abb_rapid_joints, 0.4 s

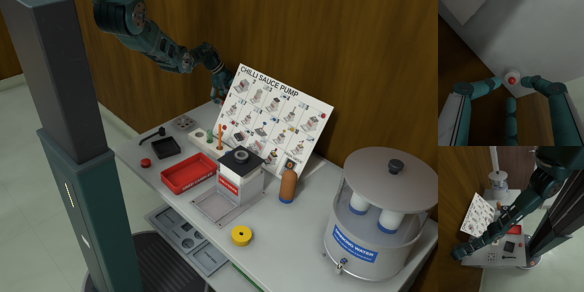R joints -25 41 38 -41 -70 -76, 612 178 47, 19 13 -97, -45 89 3, 40, tips 0 -28 153, 25 14 153, -24 14 152. Torso joints 716. Base. Camera -382 -836 907, 54 56 -62, 72 -69 1
MoveAbsJ [-24.9,41.3,38.0,-40.9,-70.4,-75.8], vmax, fine, tool0;
g_MoveTo 39.9;
Set_thumb [0.0,-28.3,152.6];
Set_index [24.6,14.2,152.6];
Set_middle [-24.2,14.0,152.5];
Set_torso [715.6];
Set_base [0.0,0.0,0.0];

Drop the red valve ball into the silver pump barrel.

MoveAbsJ [-24.9,39.3,47.2,-39.4,-75.9,-80.6], vmax, fine, tool0;
g_MoveTo 40.1;
Set_thumb [0.0,-28.4,152.6];
Set_index [24.7,14.4,152.6];
Set_middle [-24.5,13.9,152.4];
Set_torso [693.2];
